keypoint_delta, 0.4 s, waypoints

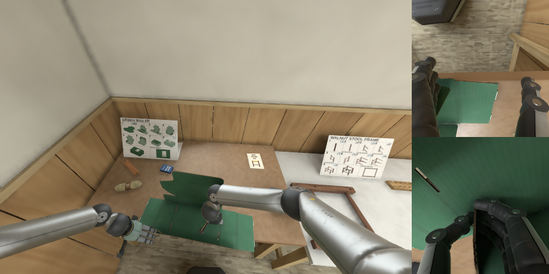R 48 859 279, 12 97 20, -83 -2 56, 0, tips 0 -15 145, 23 0 142, 0 1 145, -23 1 146. L -332 849 203, 0 99 11, -98 -2 18, 126, tips 0 76 145, 23 -75 147, 0 -74 146, -23 -74 146. Base. Head 0 43. Camera 1661, 0 68 73, 100 0 0

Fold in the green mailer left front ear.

R503511495505499503505499502t500513495i500495501m500495498r500495497 L530500550500500500500500500t500500500i500501500m500500501r500500500 B500500500
